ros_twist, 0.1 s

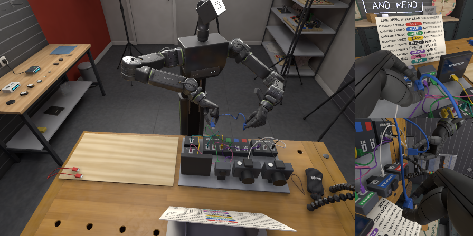R 540 -119 279, 73 -16 -67, 23 97 3, 7, tips 13 25 105, 13 52 105, 6 37 53, -9 36 47, -18 35 42. L 564 51 239, -18 -65 -74, -94 34 -7, 7, tips 13 -25 104, 13 -52 105, 6 -38 53, -9 -35 47, -18 -35 43. Base. Camera 1144 -426 925, -72 16 -68, 25 97 -4

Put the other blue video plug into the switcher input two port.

right_twist: {linear: {x: 0.018, y: 0.063, z: -0.125}, angular: {x: 0.04, y: -0.09, z: -0.03}}
right_gripper: {position: 0.000}
right_thumb: {thumb_x: 0.000, thumb_y: 0.000, thumb_z: 0.000}
right_index: {index_x: 0.000, index_y: 0.000, index_z: 0.000}
right_middle: {middle_x: 0.000, middle_y: 0.000, middle_z: 0.000}
right_ring: {ring_x: 0.000, ring_y: 0.000, ring_z: 0.000}
right_little: {little_x: 0.000, little_y: 0.000, little_z: 0.000}
left_twist: {linear: {x: -0.001, y: -0.006, z: -0.231}, angular: {x: 0.06, y: 0.05, z: -0.01}}
left_gripper: {position: 0.000}
left_thumb: {thumb_x: 0.000, thumb_y: 0.000, thumb_z: 0.000}
left_index: {index_x: 0.000, index_y: 0.000, index_z: 0.000}
left_middle: {middle_x: 0.000, middle_y: 0.000, middle_z: 0.000}
left_ring: {ring_x: 0.000, ring_y: 0.000, ring_z: 0.000}
left_little: {little_x: 0.000, little_y: 0.000, little_z: 0.000}
cmd_vel: {linear: {x: 0.000, y: 0.000}, angular: {z: 0.00}}
